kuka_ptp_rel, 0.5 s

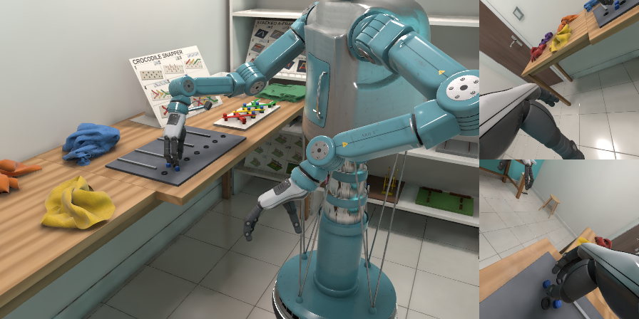R joints 53 4 -41 63 50 -66 -33, 566 1 52, 0 0 -100, 43 90 0, 22, tips 15 28 125, 24 65 125, 7 65 125. L joints -41 75 8 124 22 -37 57, 348 400 27, 0 0 -100, -100 0 0, 96, tips 15 12 123, 21 -106 124, 4 -106 125. Torso joints 309. Base. Camera 540 1181 569, -13 -90 -41, -99 14 0

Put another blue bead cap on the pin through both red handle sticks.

R: PTP_REL {A1 -0.84, A2 -0.94, A3 -0.12, A4 -4.18, A5 0.29, A6 3.26, A7 -3.04}
R: GRIP(21.9)
